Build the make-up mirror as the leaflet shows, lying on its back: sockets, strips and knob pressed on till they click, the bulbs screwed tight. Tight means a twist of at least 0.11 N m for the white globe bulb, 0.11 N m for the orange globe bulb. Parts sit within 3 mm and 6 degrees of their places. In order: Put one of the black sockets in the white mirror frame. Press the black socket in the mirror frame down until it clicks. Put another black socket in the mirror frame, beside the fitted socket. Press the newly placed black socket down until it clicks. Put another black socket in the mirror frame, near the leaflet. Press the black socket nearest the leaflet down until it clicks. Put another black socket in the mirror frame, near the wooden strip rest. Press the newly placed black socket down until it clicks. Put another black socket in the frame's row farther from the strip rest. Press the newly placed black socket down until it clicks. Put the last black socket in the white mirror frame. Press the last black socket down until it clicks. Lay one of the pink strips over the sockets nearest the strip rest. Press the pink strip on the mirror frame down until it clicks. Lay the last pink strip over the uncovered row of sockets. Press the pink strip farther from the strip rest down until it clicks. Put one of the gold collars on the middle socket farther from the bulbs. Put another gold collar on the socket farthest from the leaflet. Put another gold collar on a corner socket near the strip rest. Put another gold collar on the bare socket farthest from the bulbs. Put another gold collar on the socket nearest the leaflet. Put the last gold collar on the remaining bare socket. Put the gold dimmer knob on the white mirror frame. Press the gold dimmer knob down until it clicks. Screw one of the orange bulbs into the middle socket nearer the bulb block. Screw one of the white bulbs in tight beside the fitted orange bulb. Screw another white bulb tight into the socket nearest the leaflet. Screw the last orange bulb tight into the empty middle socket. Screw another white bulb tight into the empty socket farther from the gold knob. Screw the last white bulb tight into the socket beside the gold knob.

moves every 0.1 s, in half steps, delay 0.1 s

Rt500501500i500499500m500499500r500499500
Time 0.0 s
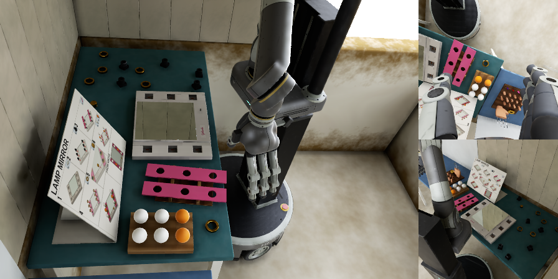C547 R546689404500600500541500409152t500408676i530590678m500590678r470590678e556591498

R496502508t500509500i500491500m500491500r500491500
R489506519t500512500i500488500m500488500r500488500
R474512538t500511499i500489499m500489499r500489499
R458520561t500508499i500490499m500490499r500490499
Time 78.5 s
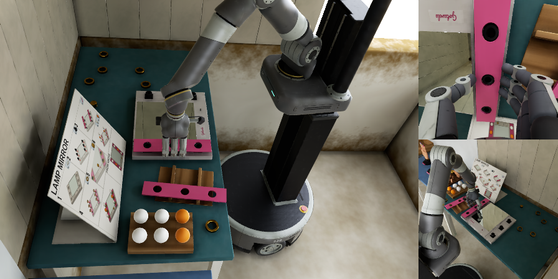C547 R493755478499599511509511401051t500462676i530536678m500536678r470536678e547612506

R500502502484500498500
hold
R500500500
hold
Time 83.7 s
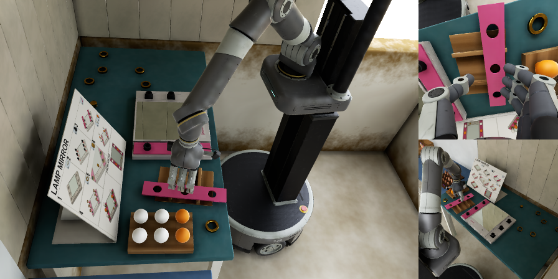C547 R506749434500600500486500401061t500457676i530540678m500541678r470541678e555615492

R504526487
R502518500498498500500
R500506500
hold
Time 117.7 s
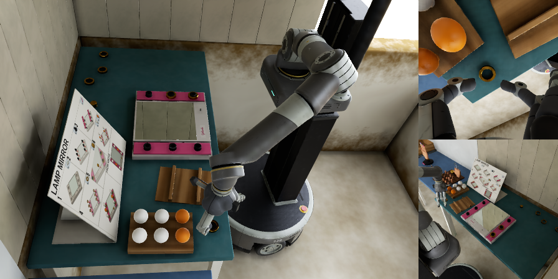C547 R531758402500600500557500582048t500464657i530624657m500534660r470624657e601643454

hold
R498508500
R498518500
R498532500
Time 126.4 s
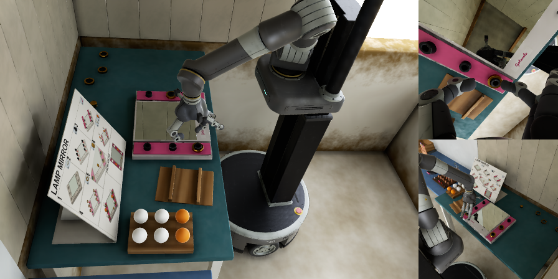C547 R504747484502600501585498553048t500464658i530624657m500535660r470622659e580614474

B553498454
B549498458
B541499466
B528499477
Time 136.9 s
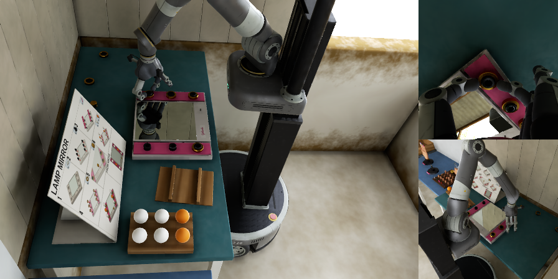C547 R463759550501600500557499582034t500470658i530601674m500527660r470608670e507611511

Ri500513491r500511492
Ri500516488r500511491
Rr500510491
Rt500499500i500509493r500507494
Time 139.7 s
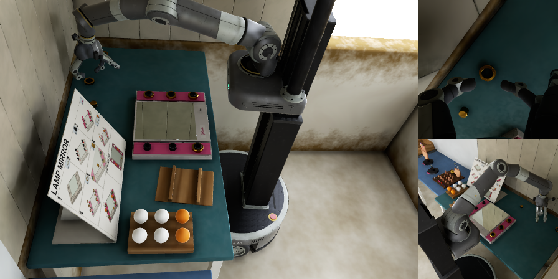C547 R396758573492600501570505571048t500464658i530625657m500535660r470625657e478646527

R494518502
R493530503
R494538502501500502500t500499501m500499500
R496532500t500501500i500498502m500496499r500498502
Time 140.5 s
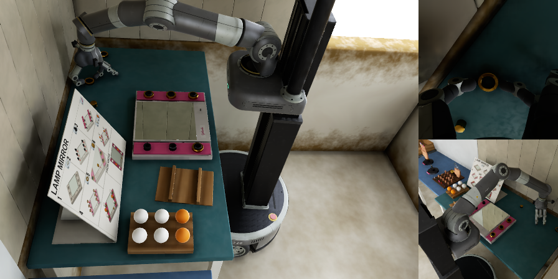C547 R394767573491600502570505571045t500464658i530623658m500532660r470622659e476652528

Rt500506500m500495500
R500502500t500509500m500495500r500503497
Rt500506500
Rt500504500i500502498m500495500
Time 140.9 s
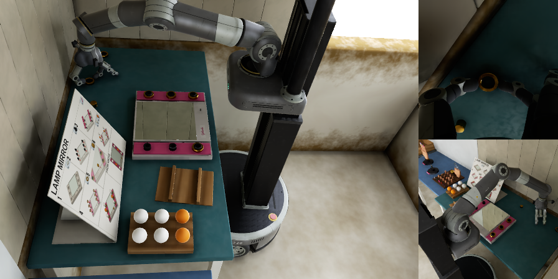C547 R394767573491600502570505571036t500470658i530623659m500529660r470622660e476652528

Rt500499499i500501499m500497499
Rt500501498i500498501m500495498r500499500
Rt500502498i500494505m500494498r500495504
Rt500504498i500492507r500492506
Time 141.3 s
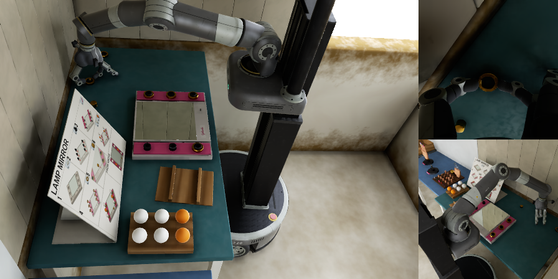C547 R394767573491600502570505571036t500469658i530620662m500528659r470620661e476652528

Ri500493505r500491507
Ri500494504r500492506
Rt500504499i500495503m500494498r500493505
R499498496i500493504r500493505
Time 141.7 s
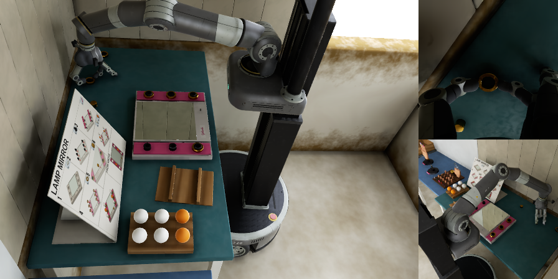C547 R394766574493600503570503571036t500469658i530611668m500528660r470615665e476652528

R499484496i500493504
R511468485i500493504
R534454466i500493504e528442462
R557454447e539432445
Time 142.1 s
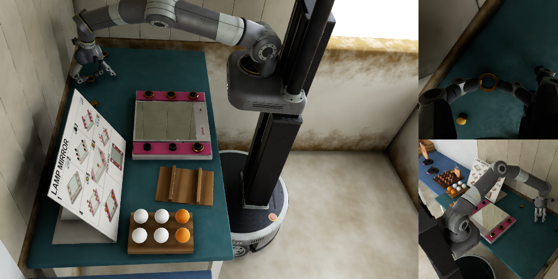C547 R396762571492600502570505571035t500469658i530603673m500528660r470605672e477649527

R572466435e548432439
R577476431
R578480428
R577478426
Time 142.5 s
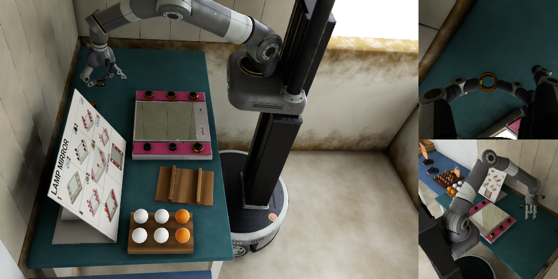C547 R412754556490600501570506571035t500469658i530599675m500528660r470605672e488633514

R576478429
R578480428
R578484428
R578486428
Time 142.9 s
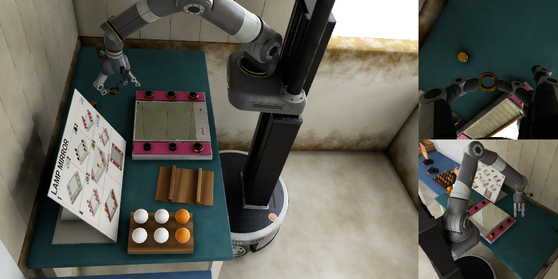C547 R430750540490600501570506571035t500469658i530599675m500528660r470605672e502621503

R578492428499498498500
R577496426
R577498426501500497500
R576500423
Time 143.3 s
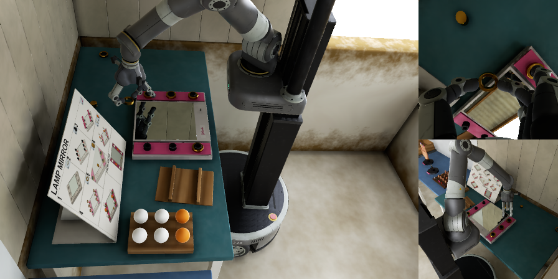C547 R447748524490600501570506571035t500469658i530599675m500528660r470605672e517612496

R570500418502500495500
R559500414505500492500
R548502405509500490500
R534502397511500489500
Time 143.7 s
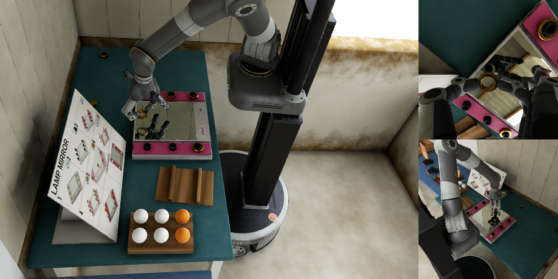C547 R462748505494600505570501571035t500469658i530599675m500528660r470605672e532610486

R525502395510500488500
R518504399510500488500
R514508405509500490500
R511516426506500493500
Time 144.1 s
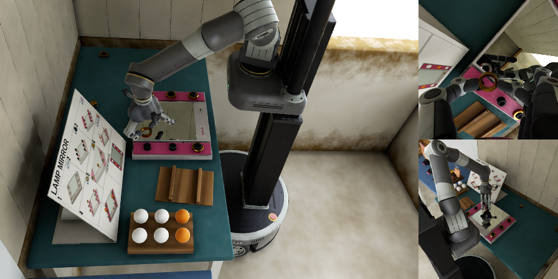C547 R467749482503599513570489570035t500469658i530599675m500528660r470605672e543618473

R506526464502500495500
R502524493
R499512503
hold
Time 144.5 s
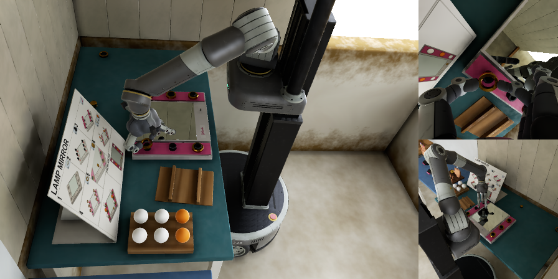C547 R468753475506599516570485570035t500469658i530599675m500528660r470605672e543625467

hold
hold
hold
R500504500502500499500
R498508501504500499500
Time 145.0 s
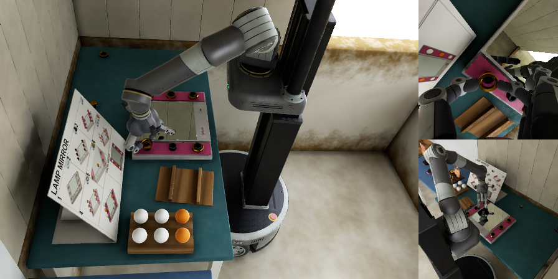C547 R469753475506599515570485570035t500469658i530599675m500528660r470605672e543625467

R498510501
R501508502
R503504503
R506502504498500501500
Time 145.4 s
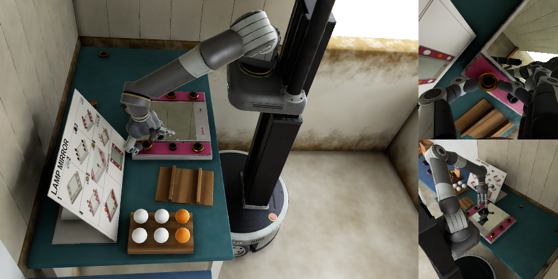C547 R468755475506598517570483570035t500469658i530599675m500528660r470605672e542627466

R506502504492500507500
R504502505488500513500t500503499i500499500m500495499r500502499
R501504502491500510500t500501500m500499500r500501499
R500510500t500499500i500501500m500501500r500501500
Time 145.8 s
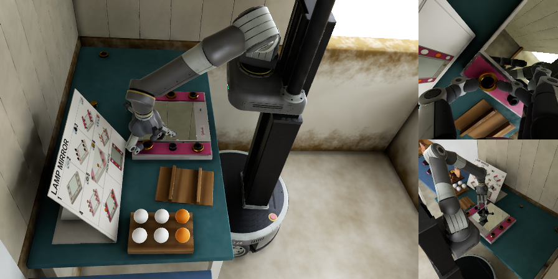C547 R469756476501599512570491571035t500469658i530598675m500528660r470605672e544624468

Rt500498500i500501500m500503500
Rt500496500m500504500r500499501
Rt500494500i500510494m500506500r500507495
R498500501i500518489
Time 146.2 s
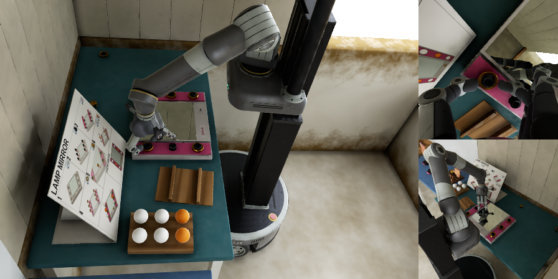C547 R469757476500599510570493571039t500468658i530599675m500530660r470605672e544624468

Rt500497500i500519487r500514490
R500500500r500513490
Ri500509492
Ri500507494r500506494
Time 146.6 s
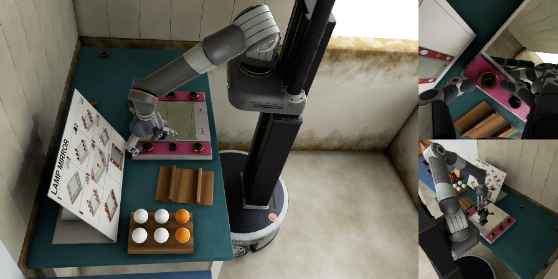C547 R469757476500599510570493571047t500464658i530618663m500534660r470618663e544624468

R500498500
R500484500r500504496
R498472505r500503497
R489474532497500499500r500503497
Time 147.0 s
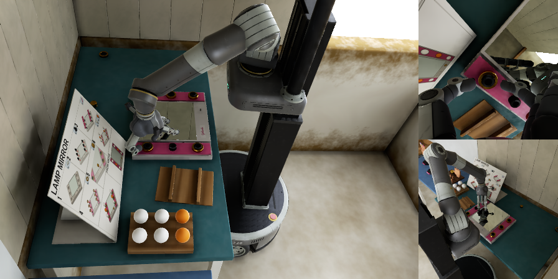C547 R469756476500599511570493571048t500464658i530624657m500534660r470620661e544623468

R477482564r500503497
R467492587494500500500r500503497
R464500597492500501500r500503497
R463502601494502500500r500503497
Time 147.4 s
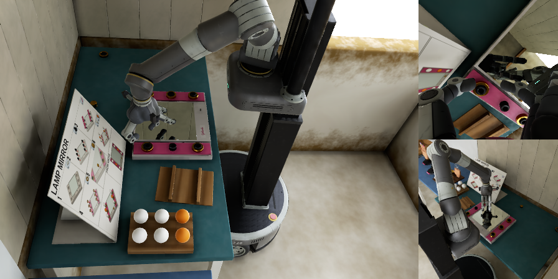C547 R464752488500600508570495571048t500464658i530625657m500534660r470618663e538618475

R461504602494504500500r500503497
R459502601494508500500r500505496
R459502601496512500500
R458502599496518501500r500505496
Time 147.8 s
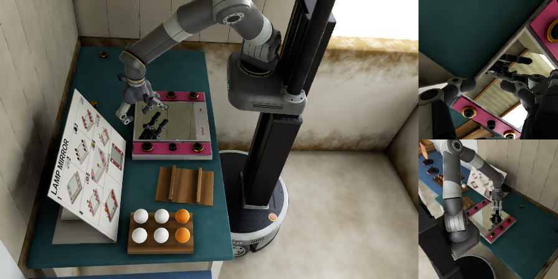C547 R456753511500600502573499569048t500464658i530625657m500534660r470616664e523615486

R457502597498524501500r500505496
R456500598498530501500r500504496
R455500596498534501500
R457500591500534500500r500504496
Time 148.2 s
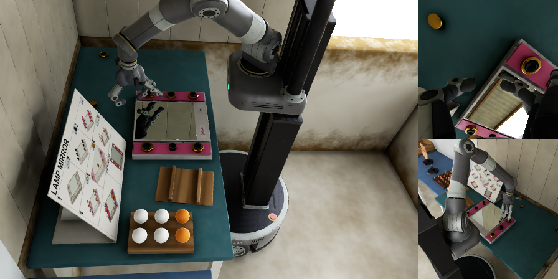C547 R446753533500600500584500555048t500464658i530625657m500534660r470622660e510618496

R460500586503534501500r500503497
R459498584501536502500
R459500584500538500500
R458500588500536500500r500503497
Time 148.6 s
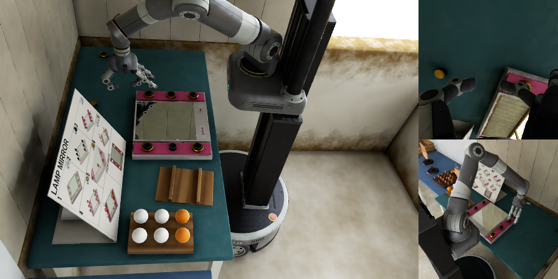C547 R436753552500600500595500530048t500464658i530625657m500534660r470620661e498625503

R458500586501536502500
R459500584501536502500r500503497
R459500584501536502500r500503497
R458500586501536502500r500503497
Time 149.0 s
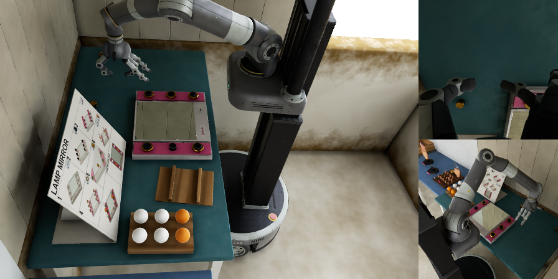C547 R427753572500600500600500501048t500464658i530625657m500534660r470619662e488634512

R458500586501536502500r500503497
R460500586501536502500r500503497
R459500584501536502500
R459500584501534502500r500505496
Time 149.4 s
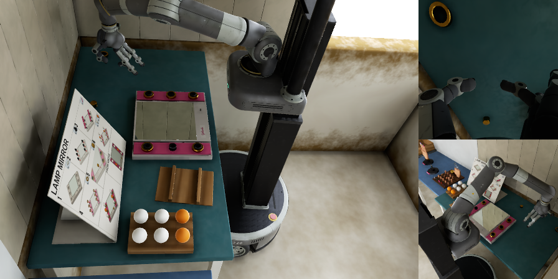C547 R417753591500600500596500473048t500464658i530625657m500534660r470616664e479644525

R458500586501534502500r500506495
R458500586501536502500
R460500586501536502500r500505496
R461504583501534502500r500505496
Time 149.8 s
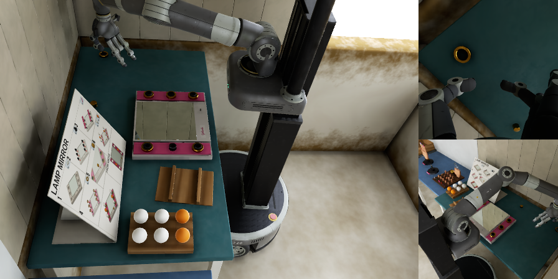C547 R408753610501600500585499447048t500464658i530625657m500534660r470618663e473656542

R464510574501530502500r500505496
R476520545501518502500r500503497
R491526516500506504500
R496516501r500502498
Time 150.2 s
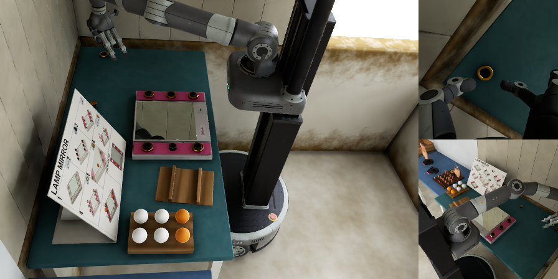C547 R401756625502600500571499430048t500464658i530625657m500534660r470623659e473668560

R500506500501500502500
hold
hold
hold
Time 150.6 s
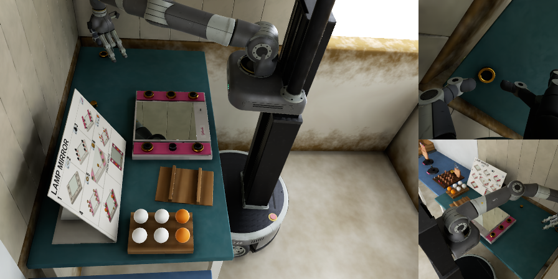C547 R401758626500600500571500430048t500464658i530625657m500534660r470624657e473669561

hold
hold
R498506501
R497516499
R496532501
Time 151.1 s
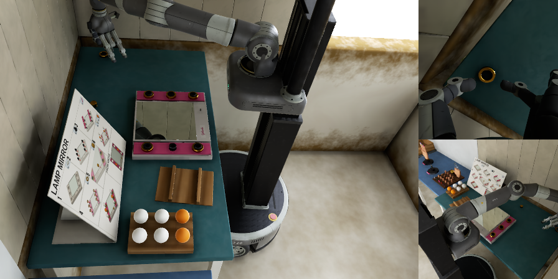C547 R400759625500600500571500430048t500464658i530625657m500534660r470624657e473669561

R496540501t500499501
R500534500t500501500i500498502m500497499r500498502
R499518498i500501500m500499500r500501500
R500508500i500499501m500497499r500499501
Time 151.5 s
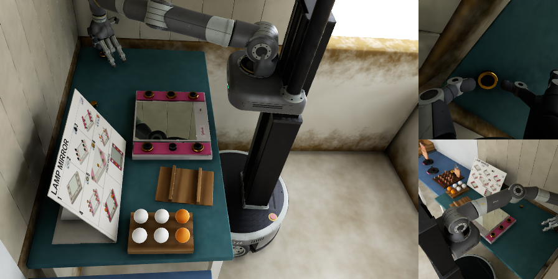C547 R400766626500600500571500430048t500463658i530624657m500534660r470624657e472674562

Ri500500499m500500501r500500499
Ri500499500m500497499r500499500
Rt500502500i500502498m500497501r500502498
Rt500510500m500495500
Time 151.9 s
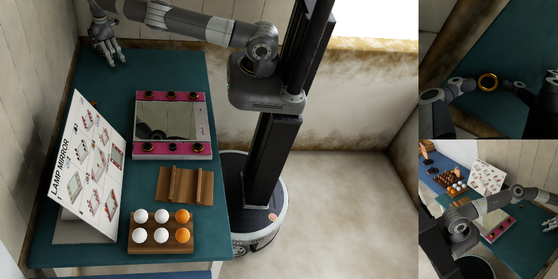C547 R400767626500600500571500430045t500464658i530621661m500532660r470621661e472675563

R500502500m500495501
Rt500506500m500495500
Rt500499499m500498499
Rt500501498i500501499m500495498r500502499
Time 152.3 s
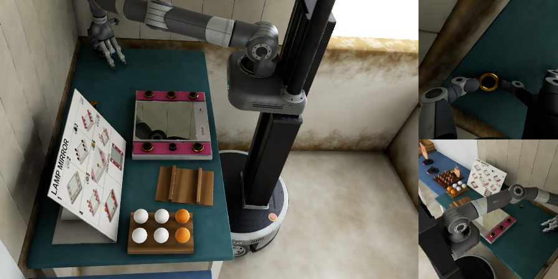C547 R400767626500600500571500430036t500470659i530621660m500529661r470621660e472675563

Ri500498502m500494498r500498502
Rt500503498i500495504r500495504
Ri500495504r500493506
R500500500i500494504m500494498r500493506
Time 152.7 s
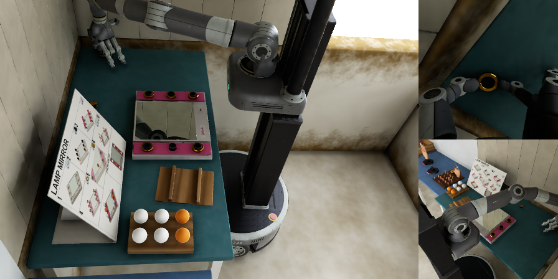C547 R400767626500600500571500430036t500469658i530618663m500528660r470619662e472675563

Ri500493505r500492506
R500498500t500504499i500492505
R501486497i500492505r500496503
R504472492502498499500i500492505
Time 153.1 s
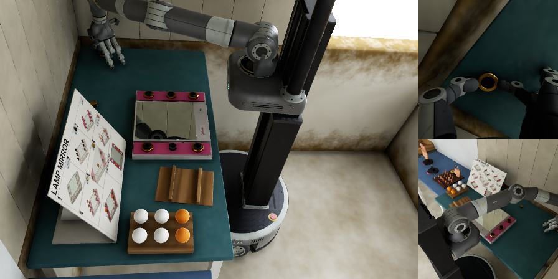C547 R400767626500600500571500430035t500469658i530610669m500527660r470610669e472675563

R518464468502490499500i500492505e495462440
R535464440502482499500
R549472420503478497500
R554480411502474495500
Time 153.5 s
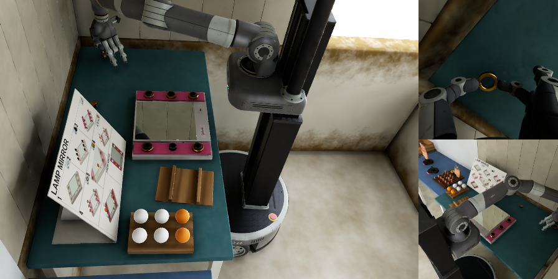C547 R405759616500600501578501437035t500469658i530601674m500528660r470608670e472666550

R557484408502472495500
R557484408502472495500
R555484409502472493500
R555484409500472494500
